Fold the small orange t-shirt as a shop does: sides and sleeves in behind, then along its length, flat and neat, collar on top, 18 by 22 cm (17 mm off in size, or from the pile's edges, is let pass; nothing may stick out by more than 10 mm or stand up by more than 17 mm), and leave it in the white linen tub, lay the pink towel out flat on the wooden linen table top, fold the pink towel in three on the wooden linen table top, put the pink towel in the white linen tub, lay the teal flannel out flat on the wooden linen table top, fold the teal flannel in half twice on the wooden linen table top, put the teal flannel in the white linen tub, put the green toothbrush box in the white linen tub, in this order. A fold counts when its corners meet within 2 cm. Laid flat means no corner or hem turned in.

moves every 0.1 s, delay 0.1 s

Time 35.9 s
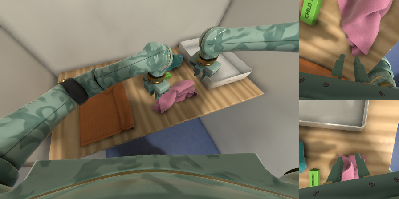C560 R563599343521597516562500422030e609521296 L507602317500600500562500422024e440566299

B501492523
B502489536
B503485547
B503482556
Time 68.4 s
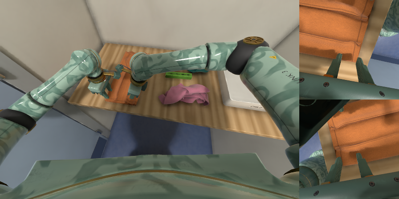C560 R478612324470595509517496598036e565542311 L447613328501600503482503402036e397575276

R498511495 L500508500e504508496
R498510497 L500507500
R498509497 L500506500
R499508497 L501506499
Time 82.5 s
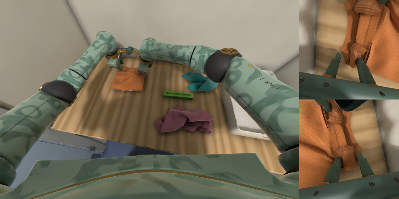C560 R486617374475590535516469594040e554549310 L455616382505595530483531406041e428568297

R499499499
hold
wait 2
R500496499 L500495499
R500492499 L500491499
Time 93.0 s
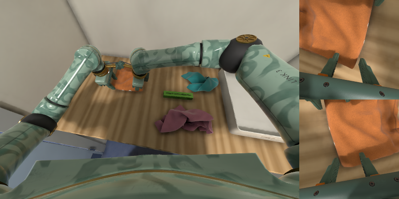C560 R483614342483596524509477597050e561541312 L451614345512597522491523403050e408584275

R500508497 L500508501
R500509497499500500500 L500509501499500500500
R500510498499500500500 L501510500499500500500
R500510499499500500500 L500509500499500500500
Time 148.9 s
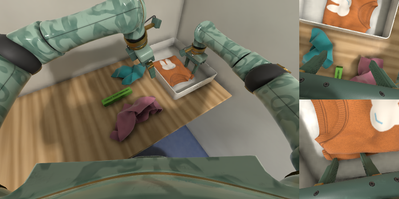C560 R560613371503600502446500584054e587556303 L498576339518596520549509414104e421537304

R499503500
R499502499
R498501498
R497500497
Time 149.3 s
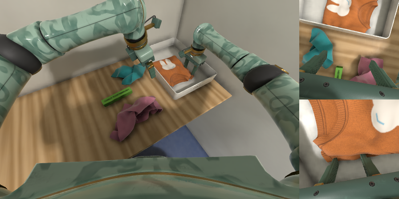C560 R560615371503600502446500584054e587556303 L498576339518596520549509414104e421537304

R496500497
R495500497
R494500496
R494500496
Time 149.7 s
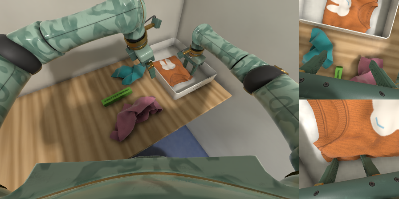C560 R558615370503600502446500584054e587557303 L498576339518596520549509414104e421537304

R495500497
R496500497
R497500498
R498501499
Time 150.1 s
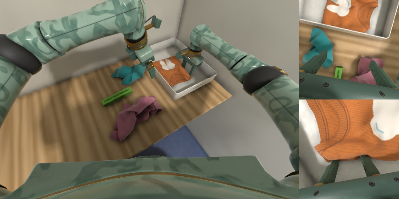C560 R556615368503600502446500584054e587557303 L498576339518596520549509414104e421537304

R499502499
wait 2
R500500500
R501499500
R501498500
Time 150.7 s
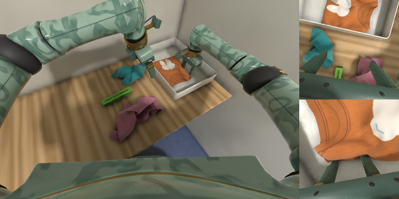C560 R556615368503600502446500584054e587557303 L498576339518596520549509414104e421537304

R501497500
R501495500
R502494500
R504493501
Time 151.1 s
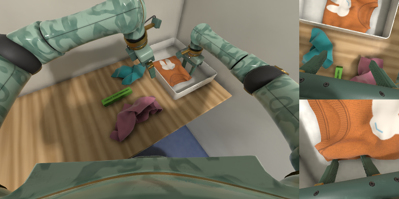C560 R556613368503600502446500584054e587557303 L498576339518596520549509414104e421537304

R505493502
R506492503
R506489503
R504481503502500497500
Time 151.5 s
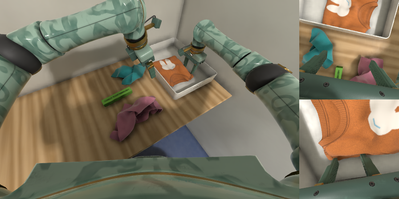C560 R558610370503600502446500584054e588556303 L498576339518596520549509414104e421537304

R501475502504500495500
R500471502504500494500
R499470501503500495500
R498473500
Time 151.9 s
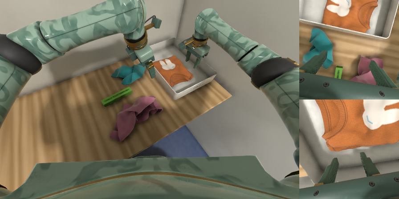C560 R559600371510599507446500584054e589551304 L498576339518596520549509414104e421537304

R497476499
R497480499
R497483499
R497485499
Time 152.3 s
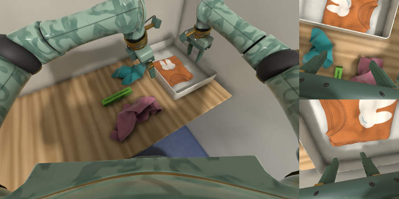C560 R558590371511599508446499584054e590546305 L498576339518596520549509414104e421537304

R497487498
R498490498
R499492498
R499495499
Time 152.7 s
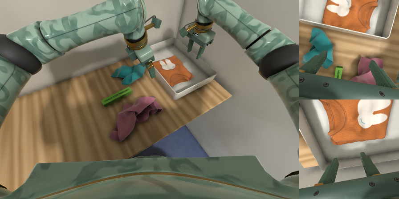C560 R557585370511599508446500584054e589543306 L498576339518596520549509414104e421537304

hold
hold
hold
B498499507
B496497519
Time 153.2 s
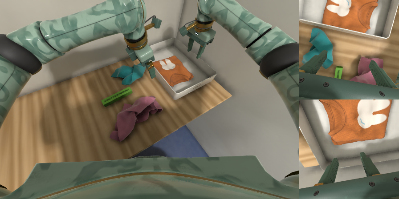C560 R557584370511599507446500584054e589542306 L498576339518596520549509414104e421537304

B493494532
B490491544
B488489555
B487488564
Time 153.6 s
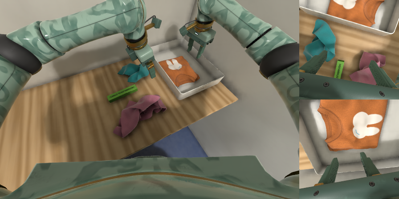C560 R557584370511599507446500584054e589542306 L498576339518596520549509414104e421537304

B485487571
B484486575
L500499498 B484485575
B485486573
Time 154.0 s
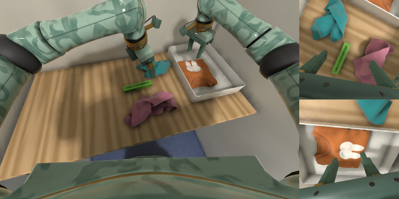C560 R557584370511599507446500584054e589542306 L498576339518596520549509414104e421537304

B486487569
B487488562
B488490553
B491493541
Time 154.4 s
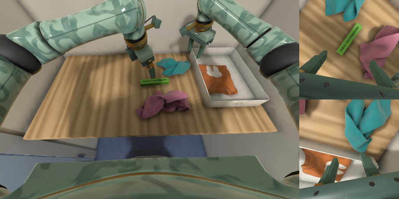C560 R557584370511599507446500584054e590542306 L498576338518596520549509414104e421537304

B494495528
B497497515
hold
hold
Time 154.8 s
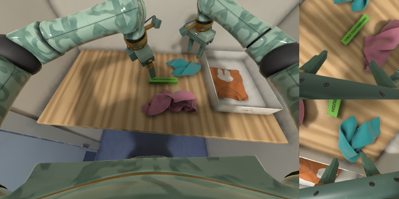C560 R557584370511599507446500584054e589542306 L498576339518596520549509414104e421537304

hold
hold
R499500498500501500500 L500500498500503501500
R497500496500502501500 L500502497501505501496
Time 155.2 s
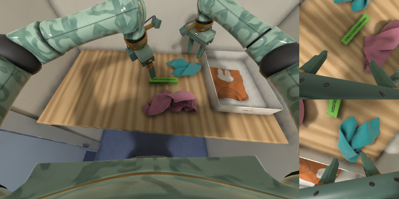C560 R557584370511599507446500584054e589542306 L498576338518596520549509413104e421537304

R496501495499502501500 L500502496501506501500
R496501495499502501500 L500502495501507501500
R496501495499502502500 L500502495500508502500
R496501495499502502500 L499502496500508502496
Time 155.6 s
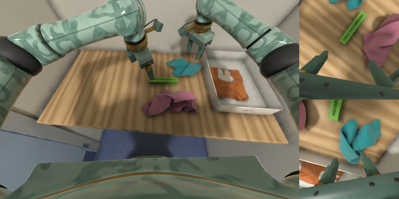C560 R555585368510599506449500586054e590543306 L498577337518596519540511409100e420538304

R496501494500502502500 L500503496501508502500
R495501494500503502500 L500503495501509502500
R495501493499503502500 L500503494501510502500
R494502493499503502496 L500503494501510502493
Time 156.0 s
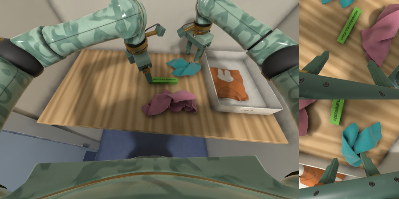C560 R553586366507600505452499588054e591543305 L498579335518597518527513405096e420539304

R494502492499503502500 L499504494501511502500
R493502492499504502500 L499504493501512502497
R493502491498504503500 L500504493501513503500
R493502491498504503500 L500505492501513503495
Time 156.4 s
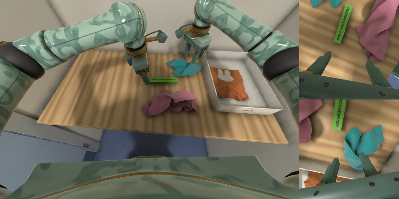C560 R550587363504600503457499590050e592544305 L497581333518597516510515402086e420541303

R493502491499504503500 L500505492502514503500
R491503490499504503497 L499505492502515503496
R491503489498505503500 L499505491501516503500
R491502489498505503500 L499506491501517504495
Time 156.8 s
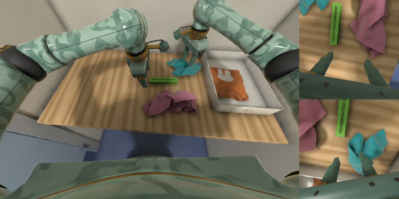C560 R547588359500600501462499593047e594545304 L497583329516598515488517402077e420543303

R490502489499505504500 L500507491502518504500
R490503489499505504500 L500507490502518504495e502510498
R490503488498506504500 L499506490502518504500
R490503488498506504495 L499506490501518504494
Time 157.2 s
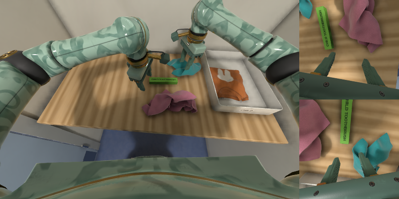C560 R543590354495600499470499595047e595546303 L497586326514598513461518410067e420546303

R490503488498505503500 L500507490501518504500
R490503488498505503500 L500507490502519504495
R489503488498506504500 L499506490502519504500
R490504488498506504500 L499506490502519504495
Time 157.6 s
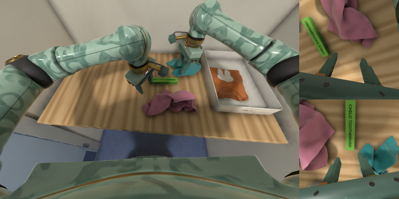C560 R538591349489599497478501598042e596547302 L497590321512599512436516425056e421549302

R490503489498505504500 L499507490502518503500
R490503489498505504496 L500507490501518503496
R490503489499505504500 L499506491501517504500e503508499
R491503489499505503500 L499506491502517504495
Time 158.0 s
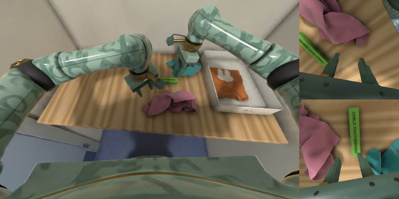C560 R534593344483599495487502599038e598549301 L497592318509599511417514446047e421551301

R491502489498505503500 L500506491502516503500
R491502490498505503500 L500505492501516503496
R492502491499504503500 L499505492501515503500
R493502491499504503500 L499505493501514503497
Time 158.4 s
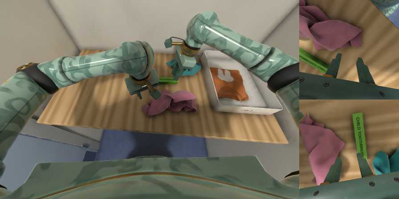C560 R530594340479598495494504600038e599551299 L497595314507599511406510468038e422554301

R493502491499504503500 L499504493501513503500
R493502492499504503500 L500504493501512503500
R493502493499503502500 L500504494501511503500
R494502493499503502500 L499504495501511502495
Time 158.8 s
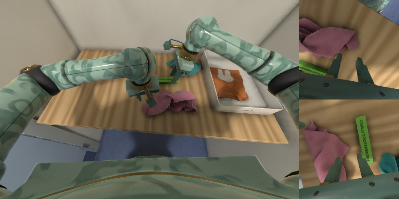C560 R527595337475597495500505600038e600552298 L496597311505599512401506486035e423556300

R494501494499503502500 L499503495501510502500
R495501494499502502500 L500503495501509502500e502507498
R495501494499502502500 L500502495501508502500
R496501495499503502500 L500503496501508501500
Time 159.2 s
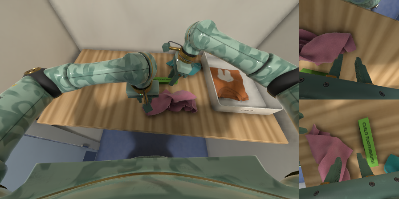C560 R525596334472596494503507600038e600554298 L496599309503599513400503501030e423558300

R496500496 L500502496501507501500
R496501496499502501494 L500502496501507502494
R496501495499502501500 L500502496501507502500
R497501495500502501500 L500502497501506501500
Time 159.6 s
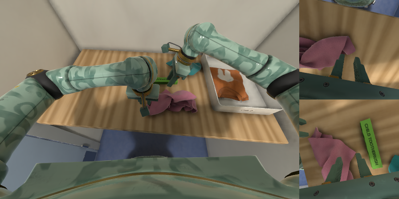C560 R523596332470595494507508599032e601554297 L496600308502599514401501512024e424559299

R498500497500501501500
L499500499500501500500
hold
hold
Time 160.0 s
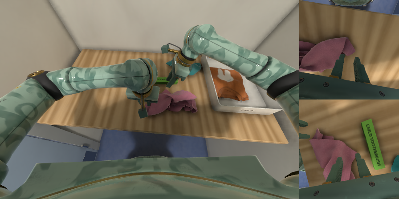C560 R523596331469595494508509599032e601555297 L496600307502599514401500517024e424560299

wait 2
R498506499500500498500 L500504499498501500500
R497512498500500495500 L500509499497501501497
R497515497500499493500 L500512499496501501500
R498514497500499494500 L500511499496502501500
